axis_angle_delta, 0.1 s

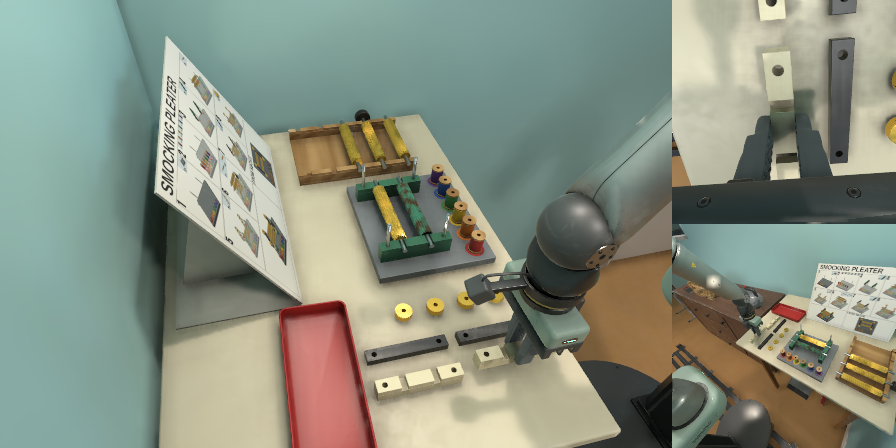R 455 6 45, 0 0 -100, 0 -100 0, 17. Camera 761 275 612, -15 -69 -71, -98 22 -1

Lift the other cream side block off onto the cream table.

position: -0.1 0.1 -1.7; rotation: 0.83 -0.46 0.32 0.2; gripper: 0.0
